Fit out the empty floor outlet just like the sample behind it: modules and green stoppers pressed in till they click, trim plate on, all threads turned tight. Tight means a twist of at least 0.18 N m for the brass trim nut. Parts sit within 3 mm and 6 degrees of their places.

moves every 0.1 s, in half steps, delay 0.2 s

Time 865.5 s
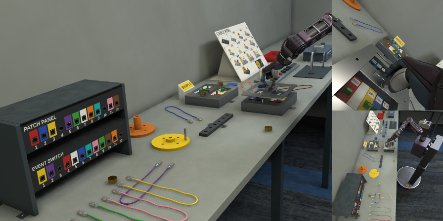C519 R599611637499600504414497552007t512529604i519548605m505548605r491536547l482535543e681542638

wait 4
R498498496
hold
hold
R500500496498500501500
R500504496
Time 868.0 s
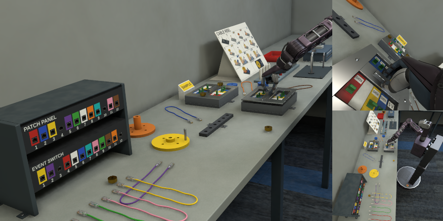C519 R599616636499600503414497551007t512529604i519548605m505548605r491536547l482535543e681546639

R500506496
hold
hold
R499500498
hold
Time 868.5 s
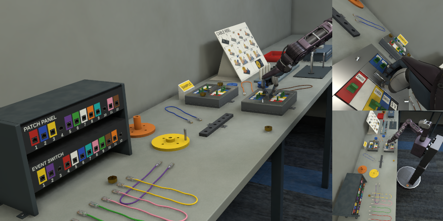C519 R599619636499600503414497551007t512529604i519548605m505548605r491536547l482535543e680548639

hold
Rt501512496i499495498m500493496
Rt500499500i500499500m500499500
R498498496t500498500i500502500m500502500
R498494496t500496500i500504500m500504500
R500474496t500491500i500511500m500512500r500500501l500500501e503474496
R499452494500498500500t500481500i500520500m500521500r500499504l501498502
R492440472500488500500t500485500m500517500r500499503l500498504
R486442444499476498500i500510500r500499505l500499503
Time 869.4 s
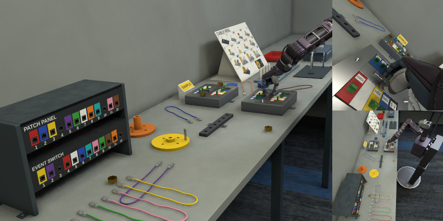C519 R599617636499600503414497551017t512524604i519553605m506553605r491536547l482535543e680546639

R476460407499458498500r500500503l500500502
R470484378499446498500r500501503e457476486
R465498360497438499500r500500502l500500501
R465502356499436498500l500500501
R464500354499434498500l500500501
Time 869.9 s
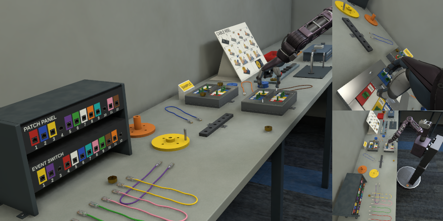C519 R595606621499600502404498528048t512509604i519569606m506570605r492535553l482533547e677537636

R466504353499434498500r500499501l501500501e413486464
R466514357497436499500l501500501
R467528364499438498500l500500501
R471552384499448498500l500500501e413544464
R478570415499462498500l500500501e437586483
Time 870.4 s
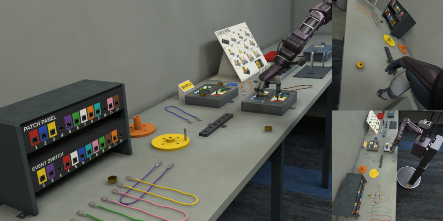C519 R587608586499600501403500474048t512509604i519569606m506570605r492534555l482533548e657534629

R488572452497478499500e466604500
R496558479e490590507
R502534495e501556506
R502514499501500502500
hold
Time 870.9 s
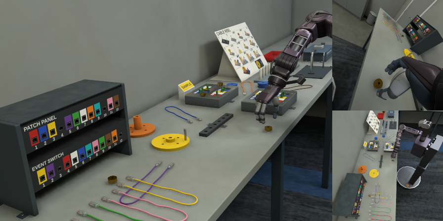C519 R582622568501600500415501447048t512509604i519569606m506570605r492534555l482533550e644551625

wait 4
R500500500
hold
hold
R501512497t500505500i500496500m500495500e503524505
R501524497499500498500e507548505
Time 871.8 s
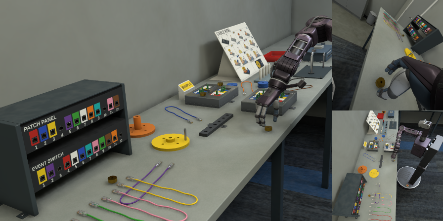C519 R582624568500600500415500447048t512509604i519569606m506570605r492534555l482533550e644554626

R502530499t500505500i500495500m500495500e510554506
R500526500t500504500i500495500m500495500e505540502
R501516497t500504500i501495500m500495500e502524499
Rt500504500i501494500m500495500
Rt500504500i500494500m500494500
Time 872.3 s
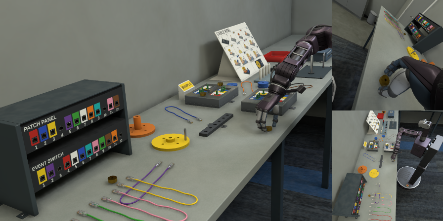C519 R583629568501600500415501447036t512515605i519563606m506563605r492534555l482533550e646563627

Rt500504500i500494500m500495500
Rt500504500i500494500m500494500
Rt500505500i500494500m500494500
Rt500501500i500494500m500499500
Ri500493500
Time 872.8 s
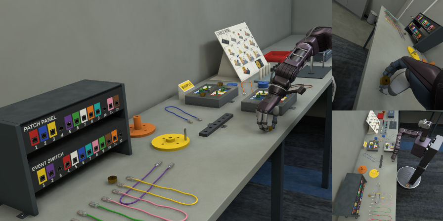C519 R583629568501600500415501447023t512519605i520554606m506556606r492534555l482533550e646564626

R500498500t500506499i499497499m499496499
R500494500t501513497i499496498m499493498r500500498l501500499e506510503
R499484498t501512497i499498498m500494498l501500498e507504505
R501476497t501512497i499497498r500500497e505490504
R499464498i499496498m500494497l501500498
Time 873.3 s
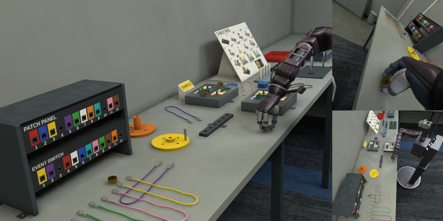C519 R583629568501600500415501447019t513520605i520551605m505554606r492534554l482533549e646565627

R499460498r500500498l500500498
R499472498r500500498
R500488500r500500498l500500498
hold
Rr500500498l500501498
